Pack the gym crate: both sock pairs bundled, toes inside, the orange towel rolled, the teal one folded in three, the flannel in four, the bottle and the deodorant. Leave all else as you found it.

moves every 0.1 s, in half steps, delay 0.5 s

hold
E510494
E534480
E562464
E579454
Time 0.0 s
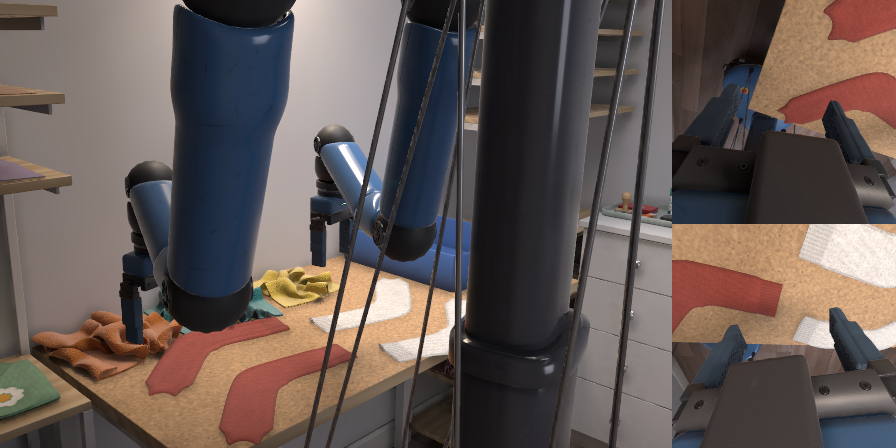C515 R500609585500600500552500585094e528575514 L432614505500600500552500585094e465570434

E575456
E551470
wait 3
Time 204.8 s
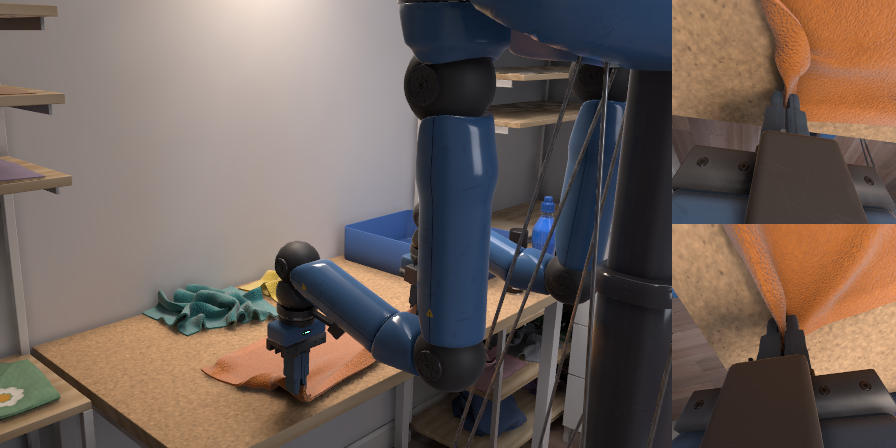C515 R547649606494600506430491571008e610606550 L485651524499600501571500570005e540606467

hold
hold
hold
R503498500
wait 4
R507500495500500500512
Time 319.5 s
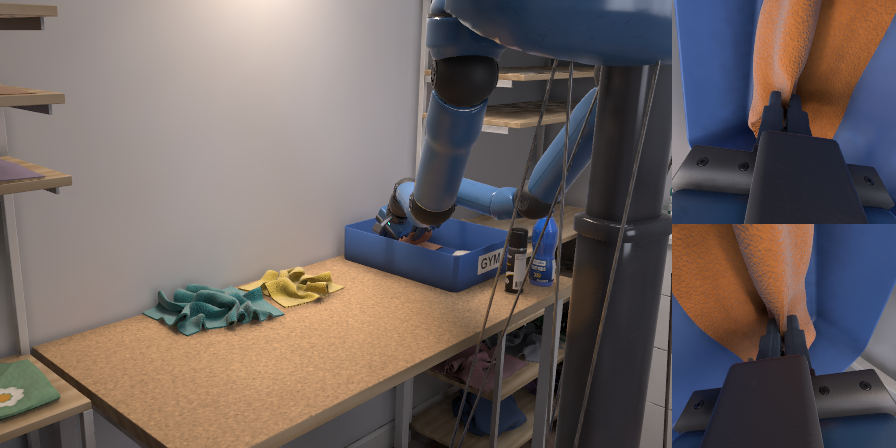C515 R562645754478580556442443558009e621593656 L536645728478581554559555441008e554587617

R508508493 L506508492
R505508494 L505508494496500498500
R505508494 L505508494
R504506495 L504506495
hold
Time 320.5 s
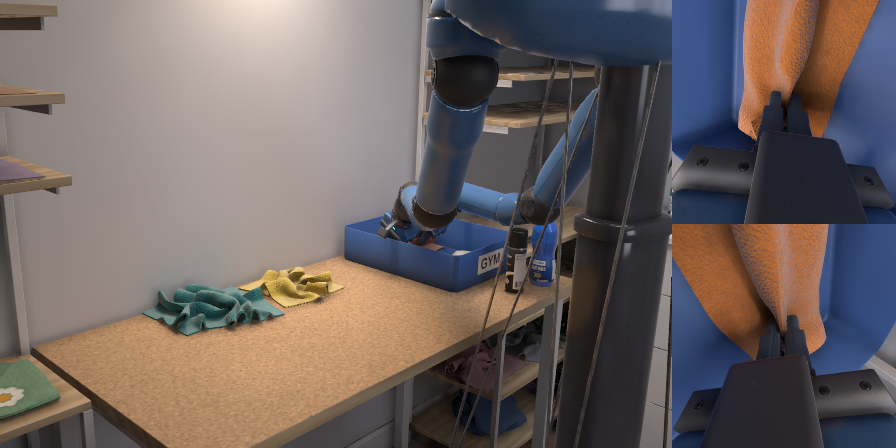C515 R565648751478579557442442557009e624595652 L539648725478583552560553440009e555588615

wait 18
R503508499 L501506498499498497500
R503510499 L502510496
R502512496 L502512496
R502514496 L502512496496500498500
R503514499 L502512496
R503514499 L501514498
R501514498
R499502502498500499500 L499502502498500499500
hold
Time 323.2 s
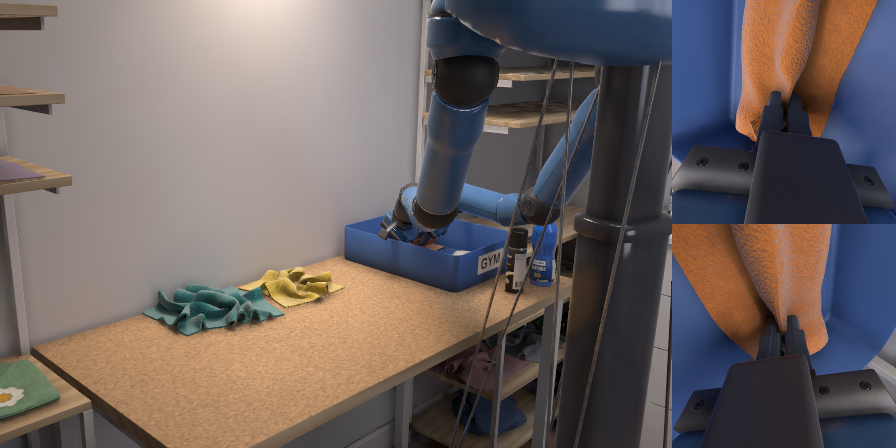C515 R565649750477579557442442557009e624596652 L540649724478582552560554441009e555589615

hold
hold
hold
hold
R499506502497500496500 L498506499497500496500
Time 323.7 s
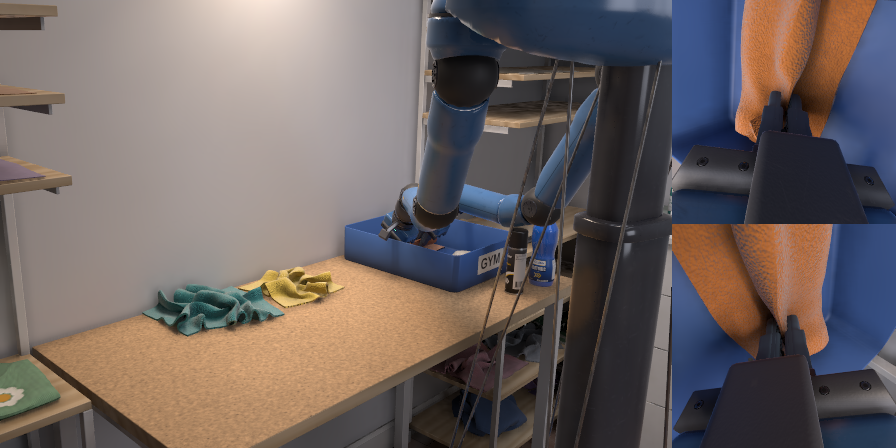C515 R566649750477579558442441557009e625596651 L540649724477582552560554441009e555589615

R496506503 L496506500
R494506504496500498500 L494506504
R492508507 L490506506
R490508511 L488506512
R488508512 L485506513
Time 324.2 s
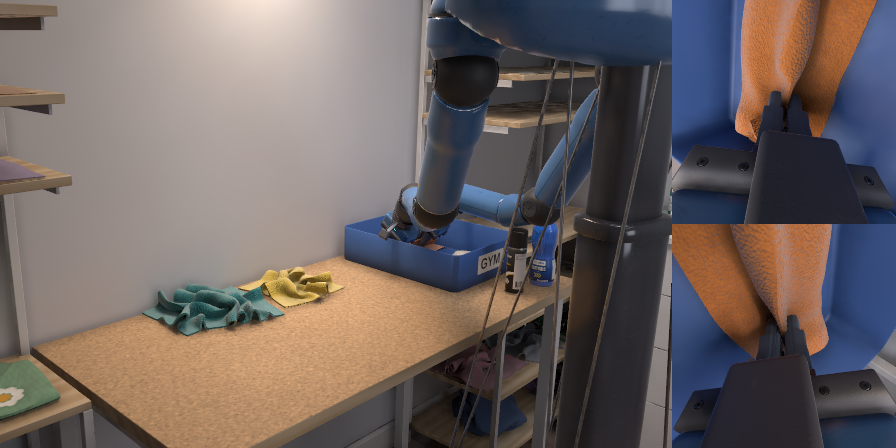C515 R566649750477579557442442557009e624596652 L540649724477583552560554441009e555589615

R487508514 L485506513
R487508514 L485506513
R487508514 L485506513
R488508512 L486506511
R488510512 L486506511
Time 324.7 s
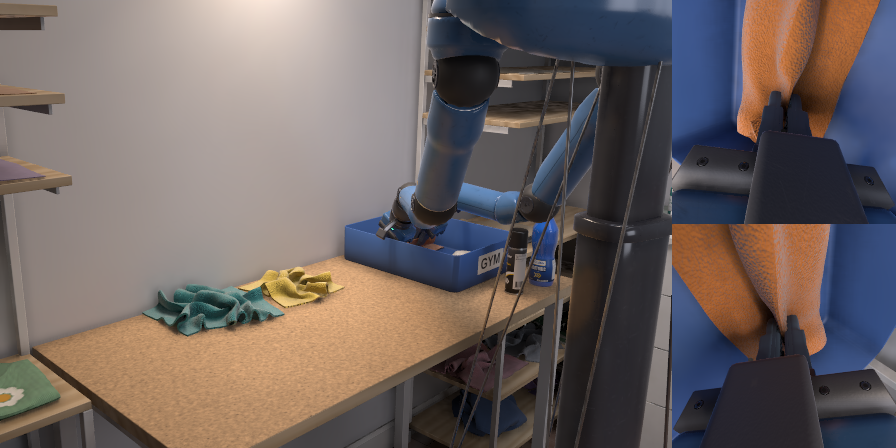C515 R564649752478579557442442558009e623594654 L538649726478583552560553440009e555587617

R487508514 L485506513
R488508512 L485508513500498500500
R488510510498500499500 L487506509
R491508509 L490506506498500499500
R496508505
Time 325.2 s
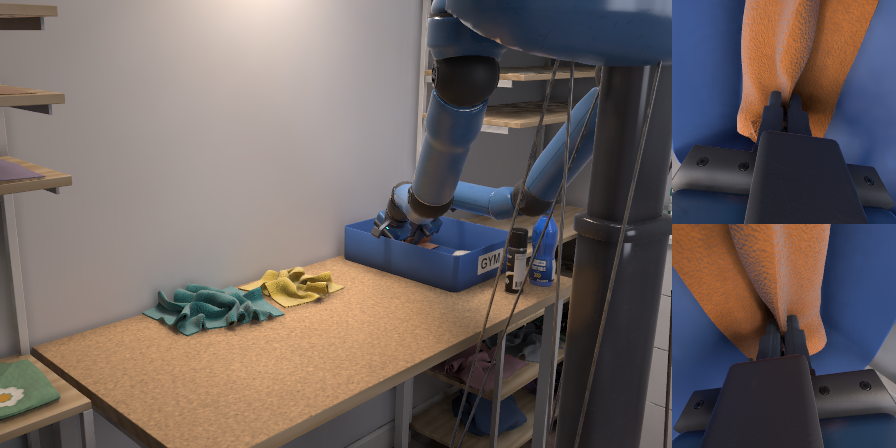C515 R561649755478579557442442558009e620591657 L535649729478583551560553440009e553584621

L496506503
L496506503
hold
L497506501
R504502497500500500500 L502498496500500500500
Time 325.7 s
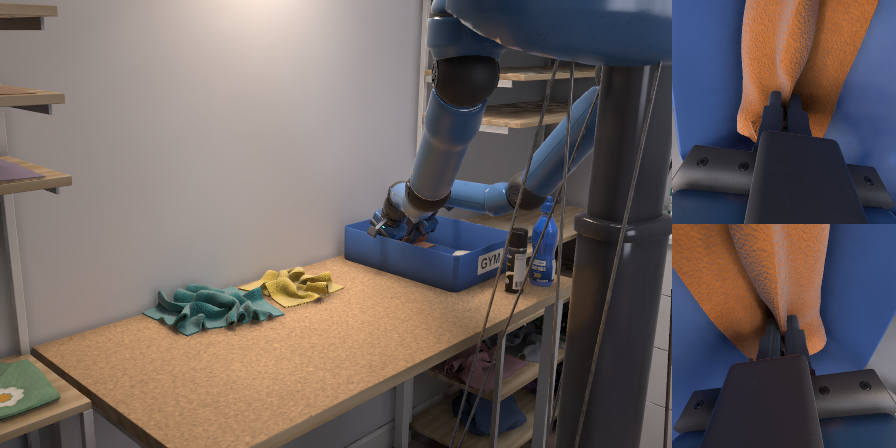C515 R558649757477579557442442557009e617589660 L533649731478583552560553441009e552581624

R508496493501500503500 L505492494499500502500
R510496489501500503500 L509492491
R513498486 L512494488500500500500
R514502485500500500500 L513498486
R513502486 L513502486
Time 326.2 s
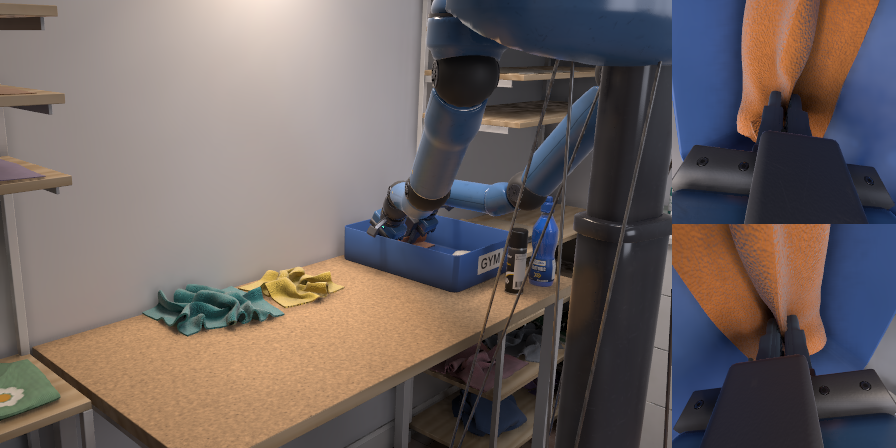C515 R558649757477579557442442557009e617589660 L533649731478583552560553441009e552581624

R508504493 L508502493
hold
R500502500
hold
R501502498500500500510 L500500500502500501510
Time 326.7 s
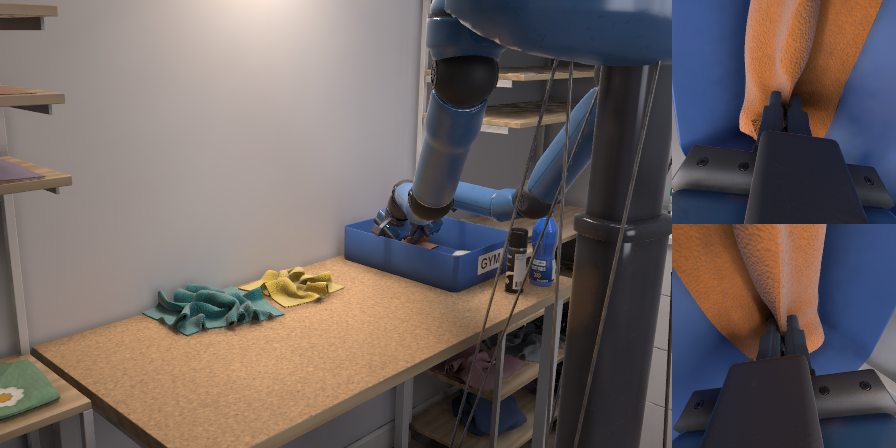C515 R561648754476578558443440557009e621593656 L535648728477582552560554441008e553585620

R503500499 L501500498
R503500499500500500509 L503500499500500500509
R503500499 L503498499
R503498499500500500510 L503496499500500500507
R503496499502500501500 L504496497
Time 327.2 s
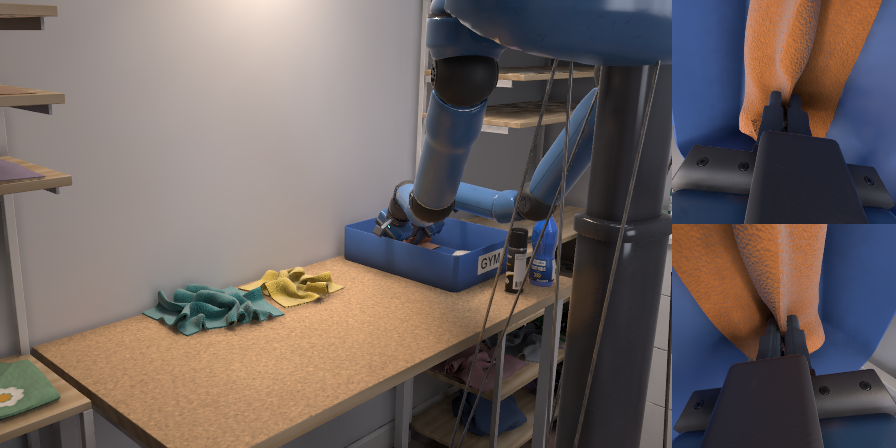C515 R562648754476578558443440557009e622594655 L536648728477582552560554441008e554586618

R502496496
R501496498
hold
hold
hold
